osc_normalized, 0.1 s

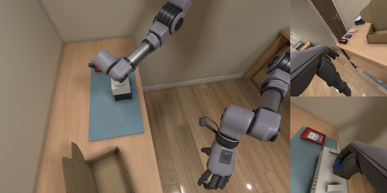R 477 -392 151, 0 0 -100, -90 -44 0, 17, tips 15 30 124, 22 63 126, 5 62 125, -12 43 55, -28 40 50. L 599 164 162, 10 -4 -99, -90 -43 -7, 96, tips 15 12 123, 26 -105 124, 5 -106 125, -16 -106 122, -40 -102 103. Base. Camera 782 39 749, -41 -33 -85, -63 77 0

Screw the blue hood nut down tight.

[0.000, 0.000, 0.000, -0.001, 0.000, 0.013, 0.96, -0.005, -0.020, 0.006, 0.003, 0.016, 0.006, 0.000, 0.009, 0.003, 0.000, 0.000, 0.000, 0.000, 0.000, 0.000, 0.000, 0.000, 0.000, 0.000, 0.000, 0.000, -1.00, 0.000, 0.000, 0.000, 0.000, 0.000, 0.000, 0.000, 0.000, 0.000, 0.000, 0.000, 0.000, 0.000, 0.000, 0.000, 0.000, 0.000, 0.000]
